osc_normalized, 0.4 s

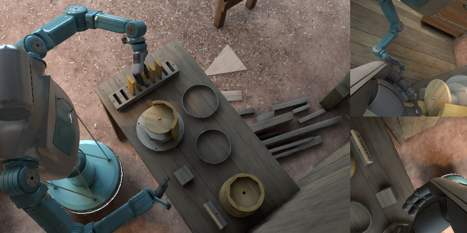R 505 -230 231, 55 72 -42, -26 -33 -91, 29, tips 15 24 124, 21 69 125, 4 69 125. L 453 206 293, 36 -30 -88, 30 93 -19, 22, tips 15 -29 124, 21 -65 125, 4 -65 125. Base. Camera 498 -487 1683, 4 35 -94, 100 -8 2

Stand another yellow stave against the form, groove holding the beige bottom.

[0.000, 0.000, 0.000, 0.000, 0.000, 0.000, 0.38, 0.000, 0.000, 0.000, 0.000, 0.000, 0.000, 0.000, 0.000, 0.000, -0.233, 0.242, -0.236, -0.097, -0.153, -0.427, 0.56, 0.000, 0.000, 0.000, 0.000, 0.000, 0.000, 0.000, 0.000, 0.000, 0.000, 0.000, 0.000]
